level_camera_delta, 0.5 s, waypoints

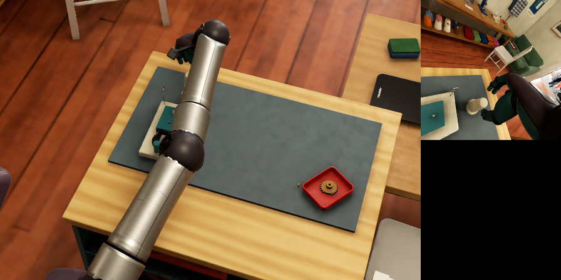R -61 1418 1331, 0 100 0, -49 0 87, 45, tips 15 17 124, 24 77 125, 7 77 125, -10 40 66, -22 39 60. Base. Camera 1555, 0 80 60, 100 0 0

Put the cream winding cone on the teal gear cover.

R503538505500507499501t500500500i500500500m500500500r500500500l500500500 B500500500
